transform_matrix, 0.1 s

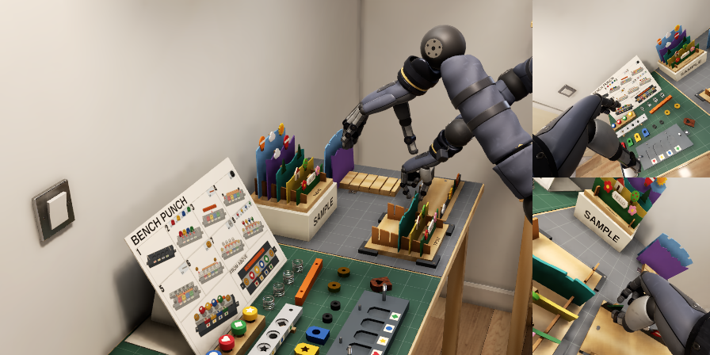R 474 -82 56, 0 0 -100, 100 1 0, 7, tips 15 31 124, 15 62 125, 6 44 75, -10 40 67, -21 39 60. L 404 459 432, 0 0 -100, -100 0 0, 96, tips 15 12 123, 21 -106 124, 4 -106 125, -13 -107 122, -28 -104 102. Base. Camera 50 1599 929, 42 -80 -43, -89 -45 -4
right matrix: -0.011 1.000 -0.001 0.474 1.000 0.011 -0.005 -0.082 -0.005 -0.001 -1.000 0.056; gripper: 0.007; thumb: 0.015 0.031 0.124; index: 0.015 0.062 0.125; middle: 0.006 0.044 0.075; ring: -0.010 0.040 0.067; little: -0.021 0.039 0.060
left matrix: 0.000 -1.000 0.000 0.404 -1.000 0.000 0.000 0.459 0.000 0.000 -1.000 0.432; gripper: 0.096; thumb: 0.015 0.012 0.123; index: 0.021 -0.106 0.124; middle: 0.004 -0.106 0.125; ring: -0.013 -0.107 0.122; little: -0.028 -0.104 0.102
base: 0.000 0.000 0.000

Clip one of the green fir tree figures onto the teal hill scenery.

right matrix: -0.011 1.000 0.001 0.474 1.000 0.011 -0.003 -0.082 -0.003 0.001 -1.000 0.045; gripper: 0.002; thumb: 0.015 0.035 0.124; index: 0.016 0.058 0.125; ring: -0.010 0.041 0.066
